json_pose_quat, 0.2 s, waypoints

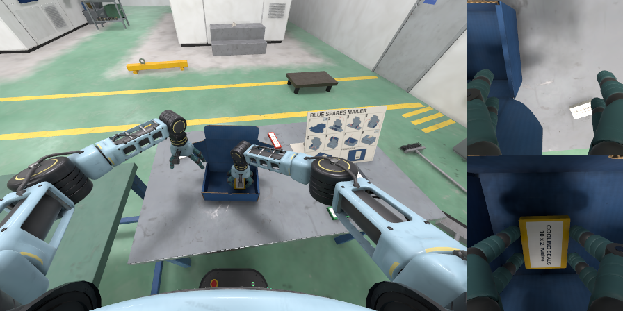R 519 -29 41, 0 0 -100, 3 100 0, 53, tips 19 -35 131, 19 35 131, -19 35 131, -19 -34 131. L 543 201 160, 0 0 -100, 3 100 0, 112, tips 19 66 131, 19 -66 131, -19 -66 131, -19 67 131. Base. Head 0 50. Camera 132 2 706, 64 0 -77, 0 -100 0
{"right": {"position": [0.519, -0.029, 0.041], "rotation": [0.000, -0.014, -1.000, -0.002], "gripper": 0.053, "thumb": [0.019, -0.035, 0.131], "index": [0.019, 0.035, 0.131], "middle": [-0.019, 0.035, 0.131], "ring": [-0.019, -0.034, 0.131]}, "left": {"position": [0.543, 0.201, 0.160], "rotation": [0.001, -0.014, -1.000, 0.001], "gripper": 0.112, "thumb": [0.019, 0.066, 0.131], "index": [0.019, -0.066, 0.131], "middle": [-0.019, -0.066, 0.131], "ring": [-0.019, 0.067, 0.131]}, "base": [0.000, 0.000, 0.000], "head": [0.001, 0.872]}

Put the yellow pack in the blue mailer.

{"right": {"position": [0.518, -0.031, 0.098], "rotation": [0.002, -0.014, -1.000, -0.001], "gripper": 0.075, "thumb": [0.019, -0.050, 0.131], "index": [0.019, 0.050, 0.131], "middle": [-0.019, 0.050, 0.131], "ring": [-0.019, -0.049, 0.131]}, "left": {"rotation": [0.001, -0.014, -1.000, 0.000], "thumb": [0.019, 0.065, 0.131], "ring": [-0.019, 0.067, 0.132]}, "base": [-0.001, 0.000, 0.000]}
